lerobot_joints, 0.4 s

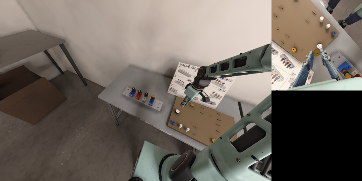R joints 28 26 31 117 -20 42 -39, 452 -18 128, 0 -1 -100, -81 59 -1, 26. Torso joints 436. Base. Head 24 50. Camera -9 166 694, 59 26 -77, 40 -92 0
{"j1.pos": 28.1, "j2.pos": 25.8, "j3.pos": 30.7, "j4.pos": 117.4, "j5.pos": -20.0, "j6.pos": 41.6, "j7.pos": -38.6, "grip.pos": 19, "t1.pos": 436.0, "forward.pos": 0.0, "left.pos": 0.0, "turn_left.pos": 0.0, "pan.pos": 23.7, "tilt.pos": 50.1}

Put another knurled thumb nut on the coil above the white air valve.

{"j1.pos": 16.2, "j2.pos": 28.6, "j3.pos": 33.6, "j4.pos": 114.1, "j5.pos": -22.4, "j6.pos": 43.9, "j7.pos": -34.5, "grip.pos": 12, "t1.pos": 436.0, "forward.pos": -0.2, "left.pos": -0.2, "turn_left.pos": 0.0, "pan.pos": 23.7, "tilt.pos": 50.1}
